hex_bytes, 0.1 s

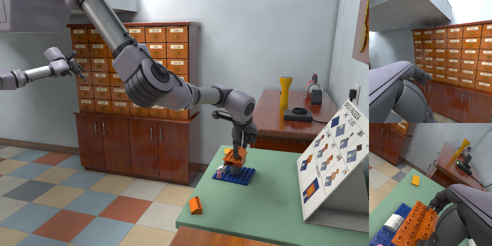R 189 401 992, -5 100 3, 42 -1 91, 58, tips 14 9 124, 24 82 125, 5 82 125, -12 43 56, -28 40 51. L -539 202 1587, 46 75 48, 41 30 -86, 96, tips 15 12 123, 26 -105 124, 5 -106 125, -16 -106 122, -40 -102 103. Base. Camera 496, 0 29 96, 100 1 0

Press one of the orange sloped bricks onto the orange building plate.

8057F28018008008008E3800800800800800800800800800800800800800800800800800800800800800000800800800800800800800800800800800800800800800800800800
